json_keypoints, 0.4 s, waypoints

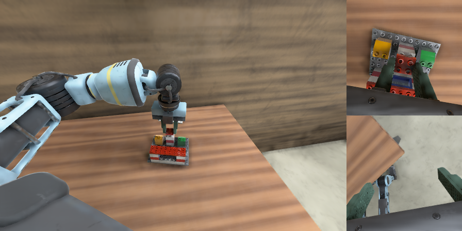R 362 -350 201, 1 0 -100, 0 -100 0, 110. L 515 157 92, 0 0 -100, 27 -96 0, 30. Base. Head 21 42. Camera 222 30 455, 69 27 -67, 36 -93 0
{"right": {"points": [361.2, -349.3, 320.8, 362.0, -284.8, 200.5, 362.1, -414.8, 201.1]}, "left": {"points": [515.4, 157.0, 212.4, 521.8, 132.8, 92.3, 508.2, 181.3, 92.4]}, "base": [0.0, 0.0, 0.000], "head": [0.368, 0.733]}

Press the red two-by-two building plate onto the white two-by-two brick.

{"right": {"points": [361.0, -349.9, 320.3, 361.0, -284.8, 200.3, 361.1, -414.8, 200.3]}, "left": {"points": [515.4, 157.2, 202.4, 517.7, 147.2, 82.4, 512.3, 166.9, 82.3]}, "base": [-0.3, -0.4, 0.000], "head": [0.361, 0.733]}
